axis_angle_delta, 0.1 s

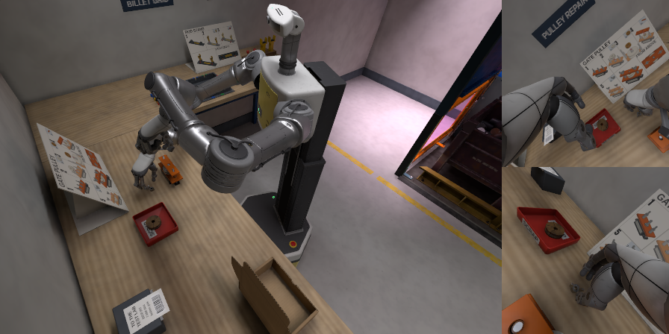R 655 52 48, 0 0 -100, 73 69 0, 33, tips 15 26 134, 26 75 135, 7 75 135, -11 44 71. L 570 159 318, 0 0 -100, -96 -27 0, 22, tips 15 -24 122, 17 -78 124, 7 -47 80, -11 -44 71. Base. Camera 460 879 938, -22 -66 -72, -96 27 4

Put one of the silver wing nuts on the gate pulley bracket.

right position: 0.0 0.0 -2.3; rotation: -0.53 -0.13 0.84 0.8; gripper: 3.3; thumb: 0.0 0.0 0.0; index: 0.0 0.0 0.0; middle: 0.0 0.0 0.0; ring: 0.0 0.0 0.0
left position: 0.0 0.0 0.0; rotation: 0.84 0.46 0.28 0.1; gripper: 2.2; thumb: 0.0 0.0 0.0; index: 0.0 0.1 0.0; middle: 0.0 0.0 0.0; ring: 0.0 0.0 0.0
base: 0.0 0.0 0.0
